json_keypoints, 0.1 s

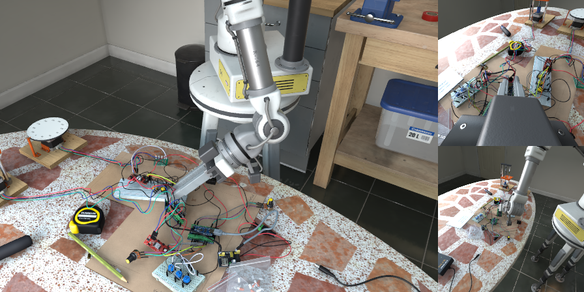R 278 432 72, 82 3 -58, -10 -98 -19, 10. Camera 312 984 625, -18 -77 -62, -97 22 1
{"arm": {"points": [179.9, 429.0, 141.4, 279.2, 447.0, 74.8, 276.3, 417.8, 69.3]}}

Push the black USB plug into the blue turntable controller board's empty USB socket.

{"arm": {"points": [178.0, 425.9, 143.3, 276.7, 445.9, 76.8, 274.7, 421.2, 71.3]}}
